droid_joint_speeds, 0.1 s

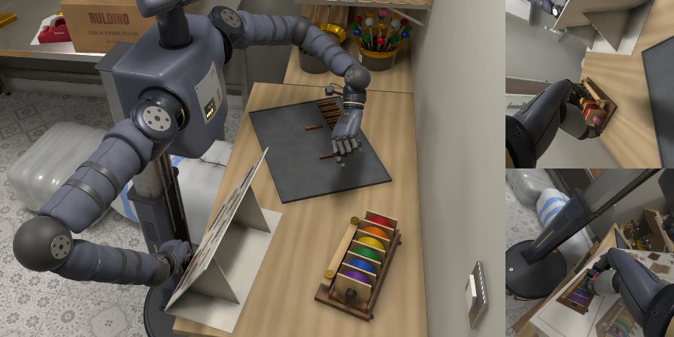R joints 53 98 -129 129 123 -24 -142, 99 -274 66, 16 20 -97, -38 92 13, 0, tips 15 40 125, 18 51 126, 6 44 69, -10 40 62, -22 40 56. L joints 51 55 -63 109 98 -58 -85, 471 140 193, 39 -20 -90, 44 90 0, 40, tips 15 -9 124, 15 -84 126, 6 -44 74, -10 -40 66, -21 -39 60. Torso joints 845. Base. Camera 569 -931 1170, -25 67 -69, 95 31 -4

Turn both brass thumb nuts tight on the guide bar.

[0.00, 0.00, 0.00, -0.01, 0.02, -0.01, -0.02, 1.00, 0.000, 0.000, 0.000, 0.000, 0.000, 0.000, 0.000, 0.000, 0.000, 0.001, 0.011, -0.009, 0.000, 0.000, 0.000, 0.00, -0.01, 0.00, -0.03, 0.01, -0.01, -0.03, 0.59, 0.000, 0.000, 0.000, 0.000, 0.000, 0.000, 0.000, 0.000, 0.000, 0.000, 0.000, 0.000, 0.000, 0.000, 0.000, 0.000, 0.000, 0.000, 0.00]
